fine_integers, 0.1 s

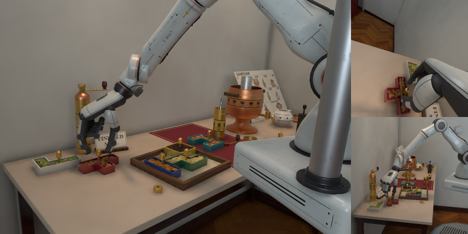R 506 480 66, 0 1 -100, 18 98 1, 25, tips 21 34 177, 21 99 178, 9 61 105, -14 57 94, -30 55 85. Camera -392 597 407, 89 -38 -25, -38 -92 4
50640,47959,6604,-2806,-31281,-125,2463,2111,3413,17689,2132,9887,17825,919,6126,10545,-1392,5712,9396,-3012,5541,8461

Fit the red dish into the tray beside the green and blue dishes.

50628,47812,6337,-2820,-31283,-137,1634,2111,4013,17689,2132,9287,17825,910,6146,10579,-1398,5716,9352,-2970,5544,8458
